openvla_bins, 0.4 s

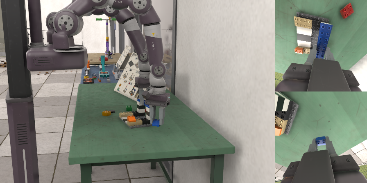R 83 126 1354, -1 98 22, 90 10 -42, 31. L 40 49 1555, 1 98 21, 94 -8 33, 31. Base. Camera 480, 0 -98 -22

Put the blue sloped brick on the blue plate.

129 128 128 128 128 128 3 129 121 126 128 128 128 130 128 128 128
